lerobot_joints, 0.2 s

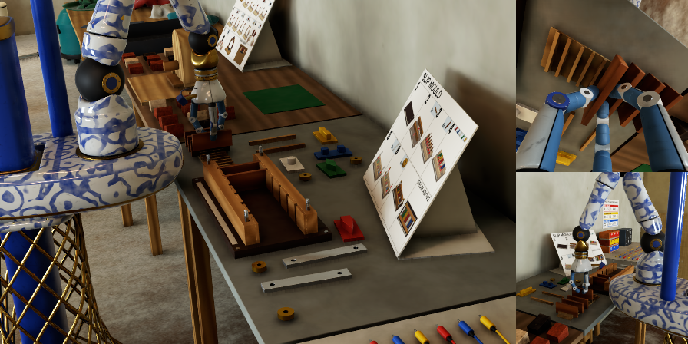R joints -31 18 4 137 -3 25 -60, 316 174 935, 0 0 -100, -12 99 0, 14, tips 0 -13 147, 14 8 147, -13 9 147. Torso joints 595. Base. Camera 174 -1885 1638, 12 92 -37, 99 -15 -7
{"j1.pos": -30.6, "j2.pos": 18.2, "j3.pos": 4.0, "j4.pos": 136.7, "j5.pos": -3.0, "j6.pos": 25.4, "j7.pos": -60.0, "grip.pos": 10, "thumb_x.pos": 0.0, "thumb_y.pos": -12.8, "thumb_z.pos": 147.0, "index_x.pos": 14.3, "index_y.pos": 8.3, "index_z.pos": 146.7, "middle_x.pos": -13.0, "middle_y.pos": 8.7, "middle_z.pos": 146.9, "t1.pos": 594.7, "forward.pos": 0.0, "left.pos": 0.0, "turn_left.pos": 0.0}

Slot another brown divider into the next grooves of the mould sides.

{"j1.pos": -27.1, "j2.pos": 8.8, "j3.pos": 4.7, "j4.pos": 135.7, "j5.pos": -1.3, "j6.pos": 35.8, "j7.pos": -64.4, "grip.pos": 0, "thumb_x.pos": 0.0, "thumb_y.pos": -4.1, "thumb_z.pos": 143.0, "index_x.pos": 13.8, "index_y.pos": 1.6, "index_z.pos": 145.0, "middle_x.pos": -11.2, "middle_y.pos": 1.4, "middle_z.pos": 144.7, "t1.pos": 594.7, "forward.pos": -0.1, "left.pos": 0.0, "turn_left.pos": 0.0}
